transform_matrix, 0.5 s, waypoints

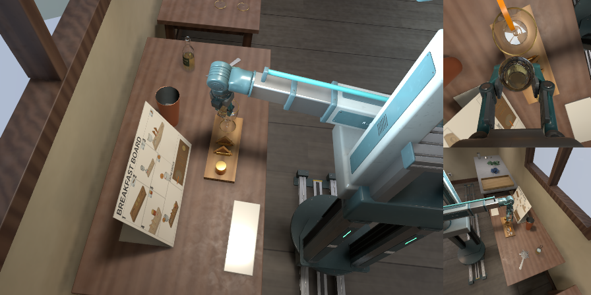R 158 632 1019, 20 -9 -98, -41 -91 0, 37. Base. Camera -611 608 2046, 51 1 -86, 10 -99 4
matrix: 0.890 -0.413 0.195 0.158 -0.404 -0.911 -0.085 0.632 0.213 -0.003 -0.977 1.019; gripper: 0.037
base: 0.000 0.000 0.000

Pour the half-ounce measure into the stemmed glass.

matrix: 0.909 -0.409 -0.087 0.162 -0.407 -0.913 0.039 0.630 -0.095 0.000 -0.995 1.016; gripper: 0.029
